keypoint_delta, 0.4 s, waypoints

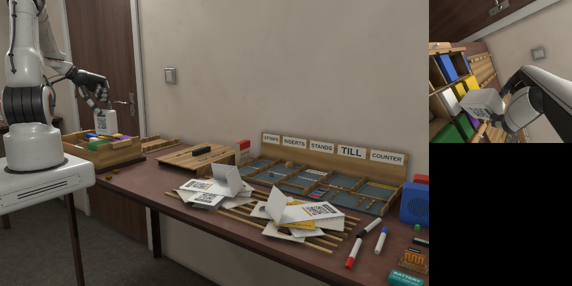R -510 222 1515, 49 85 -20, 40 -2 92, 28, tips 20 32 176, 22 100 178, 9 64 89, -15 60 79, -31 59 72. Base. Camera 470, 0 25 97, 100 2 0

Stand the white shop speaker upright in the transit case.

R426501478477499484481500445t500513497i501488498m500500500r500501499l501500500 B500500500
